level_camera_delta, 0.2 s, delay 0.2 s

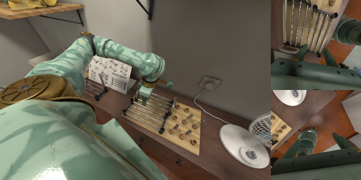R 433 329 -123, -1 100 0, 56 0 -83, 110. L 58 394 280, 0 100 0, -42 0 -91, 56. Base. Head 46 49. Camera 1380, 0 75 66, 100 0 0

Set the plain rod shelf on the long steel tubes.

R500500500 L504535491499506500500 B500500500
